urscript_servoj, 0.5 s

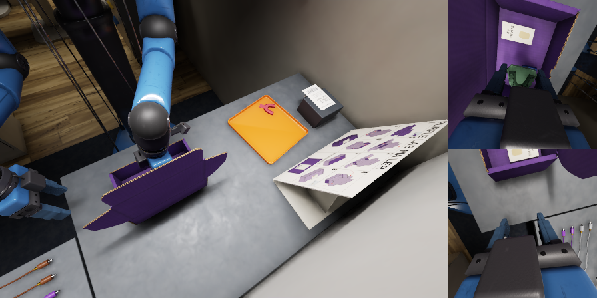R joints 15 3 106 17 -103 -99, 472 -252 131, 17 26 -95, 99 -3 16, 60. L joints -25 18 84 7 -98 -61, 499 -13 109, 0 -14 -99, -100 -4 0, 63. Torso joints 829. Base. Camera 764 -6 678, -36 30 -88, 52 85 8
servoj([0.2569, 0.0473, 1.8562, 0.3010, -1.7933, -1.7328]) # right
rq_move(91) # right
servoj([-0.4430, 0.3067, 1.4721, 0.1227, -1.7167, -1.0697]) # left
rq_move(85) # left
set_torso([0.829])
set_base([0.000, 0.000, 0.0000])

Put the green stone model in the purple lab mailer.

servoj([0.2587, 0.0470, 1.8560, 0.3025, -1.7931, -1.7343]) # right
servoj([-0.4947, 0.3618, 1.1242, 0.1230, -1.4150, -1.0810]) # left
rq_move(112) # left
set_base([0.000, 0.000, 0.0001])
